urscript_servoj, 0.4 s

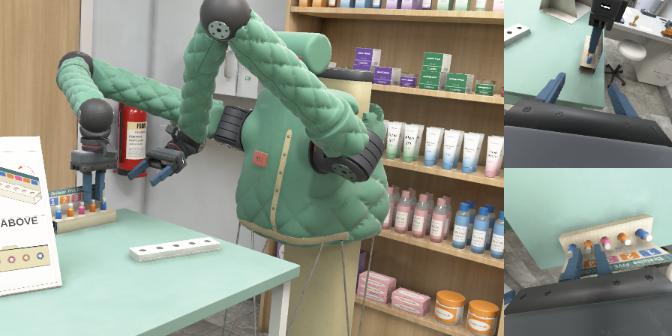R joints 114 43 -110 118 -77 79 -27, 664 -137 70, 0 0 -100, 99 14 0, 24. L joints 130 -8 -113 133 66 -96 -31, 500 -157 99, 88 12 -46, 14 -99 -1, 80. Torso joints 464. Camera 1449 1197 467, -70 -69 -19, -71 70 8
servoj([1.9822, 0.7498, -1.9179, 2.0618, -1.3425, 1.3863, -0.4700]) # right
rq_move(200) # right
servoj([2.2764, -0.1371, -1.9688, 2.3219, 1.1599, -1.6752, -0.5444]) # left
rq_move(69) # left
set_torso([0.464])

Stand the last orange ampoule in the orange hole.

servoj([2.0741, 0.7664, -1.8572, 2.0889, -1.2349, 1.4711, -0.4564]) # right
rq_move(43) # right
